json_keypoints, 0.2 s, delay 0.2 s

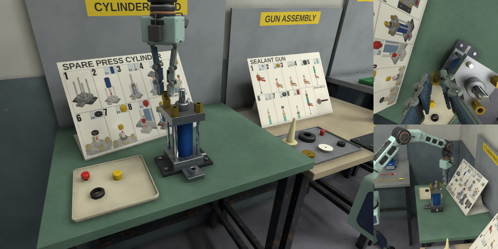R 587 225 207, 1 1 -100, -74 -67 -1, 18. Base. Camera -9 458 400, 80 -40 -44, -45 -89 -1
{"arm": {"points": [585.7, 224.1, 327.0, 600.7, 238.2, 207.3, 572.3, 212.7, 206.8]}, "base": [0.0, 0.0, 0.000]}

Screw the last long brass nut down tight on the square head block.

{"arm": {"points": [539.9, 179.7, 356.8, 548.5, 193.6, 236.8, 531.3, 166.2, 236.8]}, "base": [-0.1, 0.0, 0.000]}
